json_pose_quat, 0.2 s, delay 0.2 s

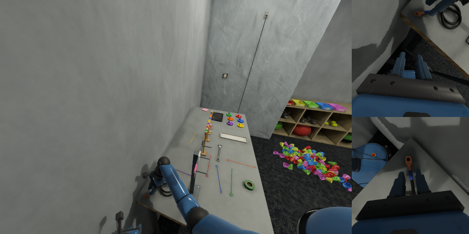R 562 34 31, -12 42 -90, 94 33 3, 28. L 372 114 78, 53 -18 -83, -12 -98 14, 28. Base. Camera 119 -21 814, 84 -20 -50, -23 -97 0
{"right": {"position": [0.562, 0.034, 0.031], "rotation": [0.174, -0.560, -0.798, -0.140], "gripper": 0.028}, "left": {"position": [0.372, 0.114, 0.078], "rotation": [0.082, 0.955, -0.037, 0.282], "gripper": 0.028}, "base": [0.000, 0.000, 0.000]}

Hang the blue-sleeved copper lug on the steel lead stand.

{"right": {"position": [0.560, 0.040, 0.017], "rotation": [0.172, -0.560, -0.798, -0.142], "gripper": 0.000}}
